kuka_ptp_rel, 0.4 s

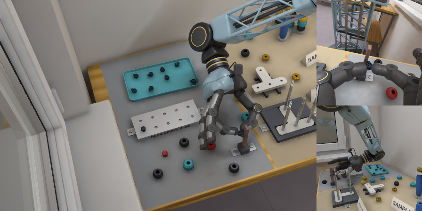R joints 14 72 49 89 -13 101 -60, 500 205 848, -93 -5 -35, -13 97 19, 7, tips 0 -16 158, 30 95 176, 0 14 161, -30 95 176. Torso joints 448. Base. Camera -47 462 1715, 62 -6 -78, -19 -98 -8

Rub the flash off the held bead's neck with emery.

PTP_REL {A1 -0.22, A2 1.25, A3 0.20, A4 -0.75, A5 -0.77, A6 -0.19, A7 0.30}
GRIP(0.0)
